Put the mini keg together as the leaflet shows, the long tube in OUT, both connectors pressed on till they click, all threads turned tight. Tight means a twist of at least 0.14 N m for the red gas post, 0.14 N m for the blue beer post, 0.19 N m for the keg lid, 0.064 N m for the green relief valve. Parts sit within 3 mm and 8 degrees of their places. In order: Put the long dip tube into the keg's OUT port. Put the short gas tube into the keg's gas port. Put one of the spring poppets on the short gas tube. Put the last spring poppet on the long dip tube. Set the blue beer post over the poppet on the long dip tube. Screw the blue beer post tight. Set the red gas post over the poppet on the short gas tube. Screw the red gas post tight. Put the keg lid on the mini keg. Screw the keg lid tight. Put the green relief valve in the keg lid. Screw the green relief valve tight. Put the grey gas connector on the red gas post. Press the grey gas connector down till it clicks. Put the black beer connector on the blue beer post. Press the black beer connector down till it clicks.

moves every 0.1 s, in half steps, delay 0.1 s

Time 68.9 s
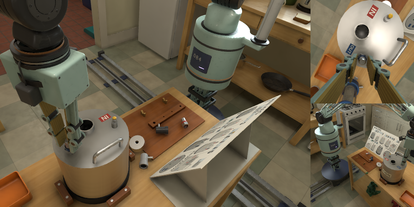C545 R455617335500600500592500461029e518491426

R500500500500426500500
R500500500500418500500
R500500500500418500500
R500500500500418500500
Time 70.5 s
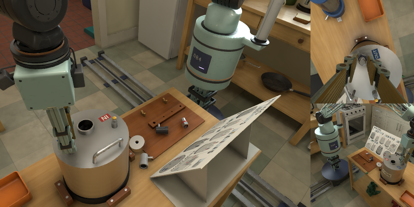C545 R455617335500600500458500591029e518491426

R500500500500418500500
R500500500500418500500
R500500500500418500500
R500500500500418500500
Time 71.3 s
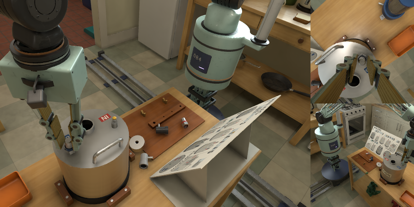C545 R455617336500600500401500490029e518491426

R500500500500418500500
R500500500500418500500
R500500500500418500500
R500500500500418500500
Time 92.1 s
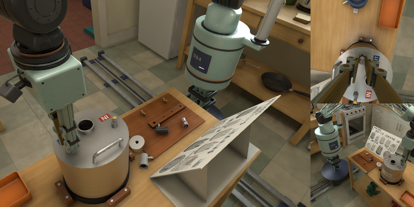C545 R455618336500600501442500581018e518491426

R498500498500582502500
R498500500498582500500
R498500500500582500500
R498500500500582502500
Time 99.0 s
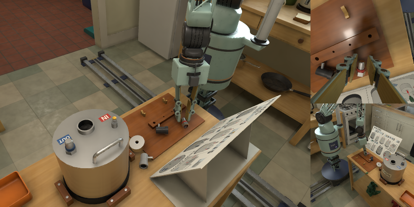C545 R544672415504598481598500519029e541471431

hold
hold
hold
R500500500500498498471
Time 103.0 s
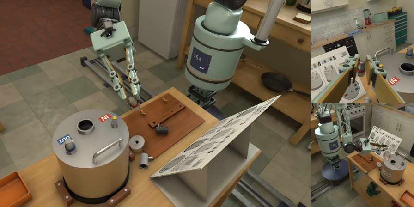C545 R489607371535522409409532473018e491477469

R453498463471486533500
R467510473479492521500
R482516487
R496514498
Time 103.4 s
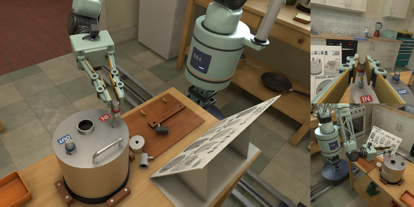C545 R478606363543512411410500456018e483489465

hold
hold
hold
R500504500
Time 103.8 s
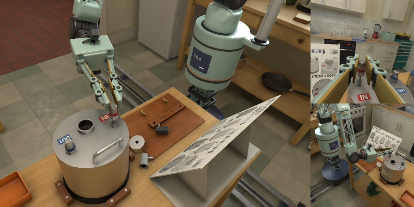C545 R478607363541512410409500458018e483489465

R500510500500500502500
R500516500
R502518500
R500520500
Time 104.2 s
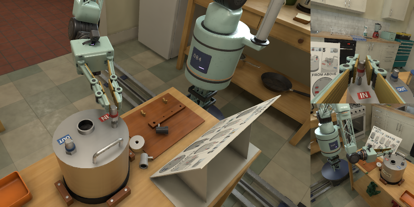C545 R478610363541512410409500458018e482491464

R500520500
R500520500
R500520500
R500518500
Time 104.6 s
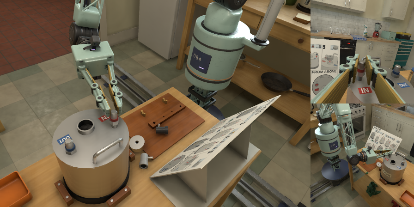C545 R478614363541512410409500458018e480495463

R500514500
hold
hold
hold
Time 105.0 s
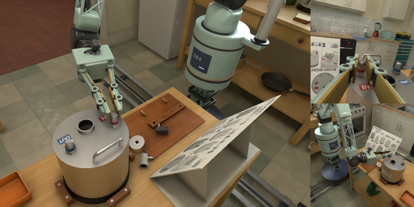C545 R478616363541512410409500458018e479496462

R500504500500500500519
hold
hold
hold
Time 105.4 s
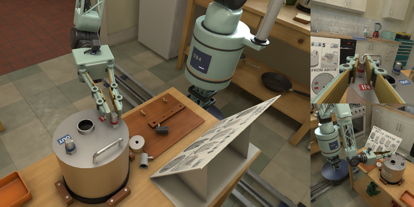C545 R478616363541511410409500458018e479496462

hold
hold
hold
hold
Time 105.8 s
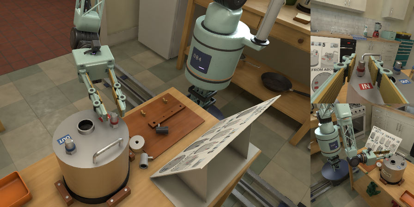C545 R478617363541512410409500458037e479496462

R500492500502498502500
R500482500502496504500
R500476498506486514500
R498480496509474530500
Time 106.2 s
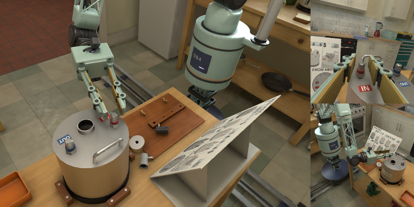C545 R478614363545515412411496454037e481493463

R496484496513464540500
R496486496515462544500
R498490496517462547500
R500490494517462547500
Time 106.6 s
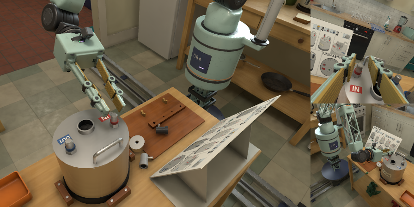C545 R478611362559539429432476431037e488484463

R500492494517462547500
R500494494515462544500
R502496494515462544500
R504498494515462546500
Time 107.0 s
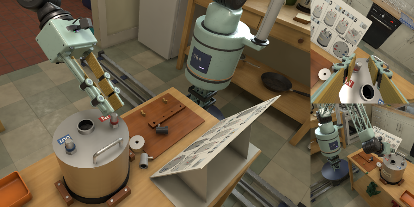C545 R477610361559565452464467412037e498478458

R506498494515462546500
R506500494515462546500
R504504492517462547500
R508504494517462547500
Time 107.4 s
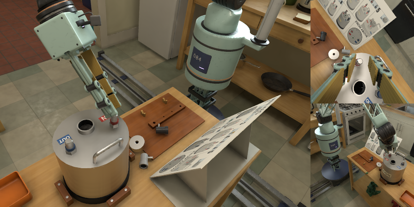C545 R478609360544586474502470405037e510472452

R510508496517462547500
R510510496515462546500
R510512496514462548500
R510516498516462549500
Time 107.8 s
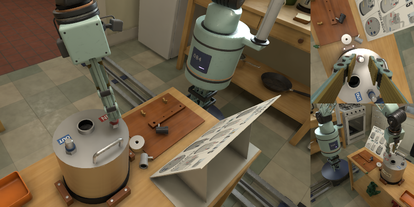C545 R479611359518598492536486408037e525467446

R510520498515468538500
R508526498509482522500
R504526500504494510500
R504514502
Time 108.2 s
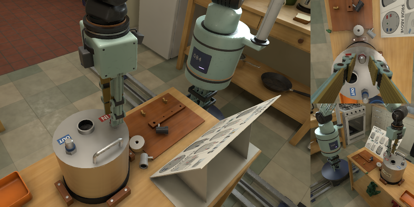C545 R480615359501600500551500414037e533466442

hold
hold
hold
R500500500500500500462
hold
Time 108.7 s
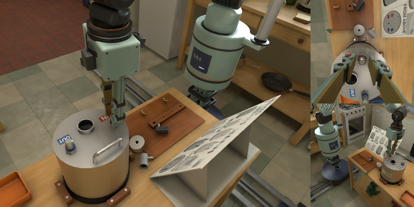C545 R480616359500600500551500414037e533466441

hold
hold
hold
hold
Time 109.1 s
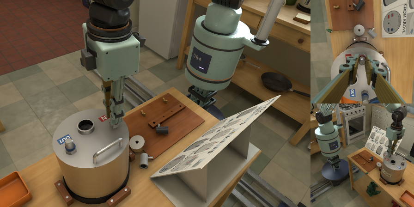C545 R480616359500600500551500414018e533466441

R500502500500518500500
R500502500500552500500
R500502500500574500500
R500502500500582500500
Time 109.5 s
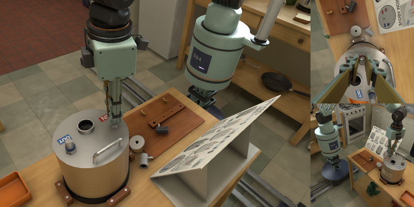C545 R480616359500600500521500402018e533466441

R500502500500582500500
R500502500500582500500
R500502500500582500500
R500502500500582500500
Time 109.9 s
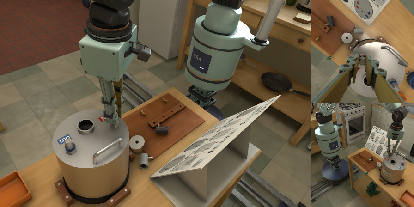C545 R480616359500600500460500408018e533466441

R500502500500582500500
R500502500500582500500
R500502500500582500500
R500502500500582500500
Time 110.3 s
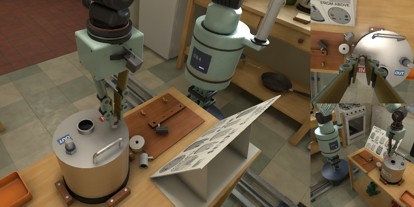C545 R480616359500600500414500448018e533466441

R500502500500582500500
R500502500500582500500
R500502500500582500500
R500502500500582500500
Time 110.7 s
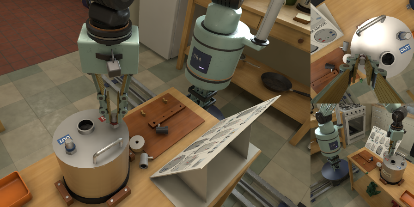C545 R480616359500600500400500507018e533466441

R500502500500582500500
R500502500500582500500
R500502500500582500500
R500502500500582500500
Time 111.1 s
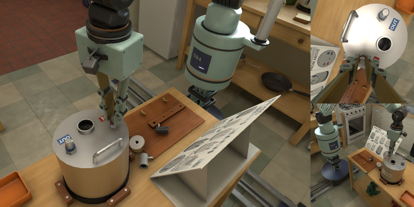C545 R480616359500600500423500564018e533466441

R500502500500582500500
R500502500500582500500
R500502500500582500500
R500502500500582500500
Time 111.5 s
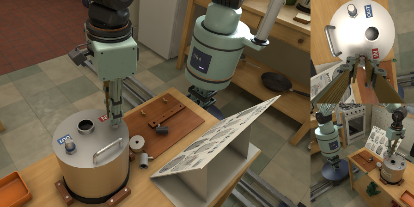C545 R480616359500600500474500597018e533466441

R500502500500582500500
R500502500500582500500
R500502500500582500500
R500502500500582500500
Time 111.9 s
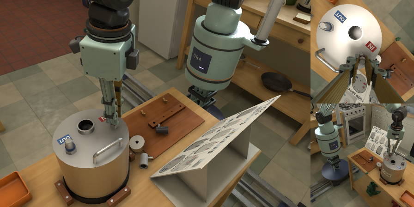C545 R480616359500600500535500594018e533466441

R500502500500582500500
R500502500500582500500
R500502500500582500500
R500502500500582500500
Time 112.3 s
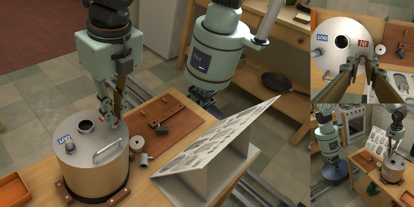C545 R480616359500600500583500556018e533466441

R500502500500582500500
R500502500500582500500
R500502500500582500500
R500502500500582500500
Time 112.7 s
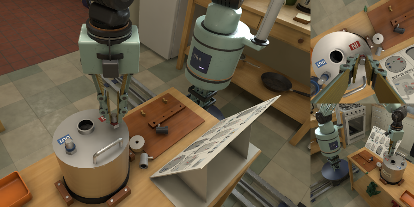C545 R480616359500600500600500498018e533466441

R500502500500574500500
R500502500500544500500
R500502500500516500500
hold
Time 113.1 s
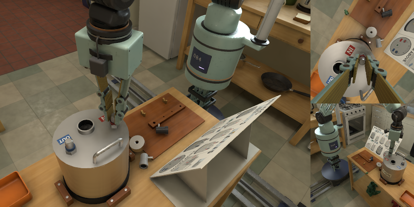C545 R480616359500600500593500463018e533466441

hold
R500502500500498500511
hold
hold
R500500500
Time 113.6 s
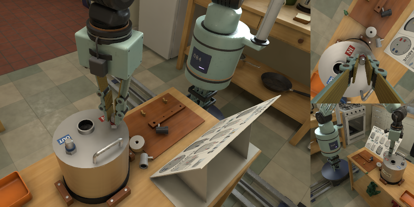C545 R480617359500600500593500463029e533466441

R500498500500492500500
R500498500500462500500
R500500500500432500500
R500500500500418500500
